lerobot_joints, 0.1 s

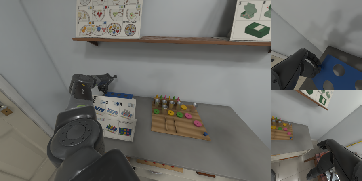R joints 126 50 -63 104 96 -115 55, 351 -233 587, 0 0 -100, 100 0 0, 96, tips 15 -12 123, 21 106 124, 4 106 125, -13 107 122, -28 104 102. L joints 82 80 -113 46 71 -59 87, 281 837 113, 0 0 -100, 26 -96 0, 2, tips 15 -39 124, 24 -56 125, 6 -56 125, -10 -40 66, -21 -40 59. Torso joints 396. Base. Head 50 35. Camera 46 70 665, 52 63 -58, 77 -64 0
{"right_j1.pos": 125.6, "right_j2.pos": 50.3, "right_j3.pos": -63.3, "right_j4.pos": 104.1, "right_j5.pos": 96.0, "right_j6.pos": -114.9, "right_j7.pos": 55.1, "right_grip.pos": 100, "right_thumb_x.pos": 15.0, "right_thumb_y.pos": -12.1, "right_thumb_z.pos": 123.1, "right_index_x.pos": 21.1, "right_index_y.pos": 105.7, "right_index_z.pos": 124.2, "right_middle_x.pos": 4.0, "right_middle_y.pos": 106.3, "right_middle_z.pos": 125.3, "right_ring_x.pos": -12.5, "right_ring_y.pos": 106.7, "right_ring_z.pos": 121.6, "right_little_x.pos": -28.1, "right_little_y.pos": 104.4, "right_little_z.pos": 102.2, "left_j1.pos": 82.1, "left_j2.pos": 80.1, "left_j3.pos": -112.9, "left_j4.pos": 46.3, "left_j5.pos": 70.6, "left_j6.pos": -58.6, "left_j7.pos": 86.8, "left_grip.pos": 2, "left_thumb_x.pos": 15.3, "left_thumb_y.pos": -38.8, "left_thumb_z.pos": 123.7, "left_index_x.pos": 23.6, "left_index_y.pos": -56.4, "left_index_z.pos": 124.9, "left_middle_x.pos": 6.2, "left_middle_y.pos": -55.5, "left_middle_z.pos": 124.8, "left_ring_x.pos": -9.7, "left_ring_y.pos": -40.2, "left_ring_z.pos": 65.8, "left_little_x.pos": -21.1, "left_little_y.pos": -39.6, "left_little_z.pos": 59.2, "t1.pos": 396.3, "forward.pos": 0.0, "left.pos": 0.0, "turn_left.pos": 0.0, "pan.pos": 50.4, "tilt.pos": 35.5}

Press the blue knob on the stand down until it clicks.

{"right_j1.pos": 125.6, "right_j2.pos": 50.3, "right_j3.pos": -63.3, "right_j4.pos": 104.1, "right_j5.pos": 96.0, "right_j6.pos": -114.9, "right_j7.pos": 55.1, "right_grip.pos": 100, "right_thumb_x.pos": 14.9, "right_thumb_y.pos": -12.0, "right_thumb_z.pos": 123.1, "right_index_x.pos": 21.1, "right_index_y.pos": 105.6, "right_index_z.pos": 124.3, "right_middle_x.pos": 3.9, "right_middle_y.pos": 106.3, "right_middle_z.pos": 125.3, "right_ring_x.pos": -12.6, "right_ring_y.pos": 106.7, "right_ring_z.pos": 121.6, "right_little_x.pos": -28.2, "right_little_y.pos": 104.3, "right_little_z.pos": 102.2, "left_j1.pos": 82.0, "left_j2.pos": 80.1, "left_j3.pos": -112.9, "left_j4.pos": 46.3, "left_j5.pos": 70.6, "left_j6.pos": -58.5, "left_j7.pos": 86.7, "left_grip.pos": 0, "left_thumb_x.pos": 15.3, "left_thumb_y.pos": -44.6, "left_thumb_z.pos": 121.6, "left_index_x.pos": 23.1, "left_index_y.pos": -53.6, "left_index_z.pos": 123.8, "left_middle_x.pos": 6.1, "left_middle_y.pos": -52.7, "left_middle_z.pos": 122.8, "left_ring_x.pos": -10.2, "left_ring_y.pos": -40.3, "left_ring_z.pos": 64.5, "left_little_x.pos": -21.7, "left_little_y.pos": -39.7, "left_little_z.pos": 58.8, "t1.pos": 396.3, "forward.pos": 0.0, "left.pos": 0.0, "turn_left.pos": 0.0, "pan.pos": 50.4, "tilt.pos": 35.4}
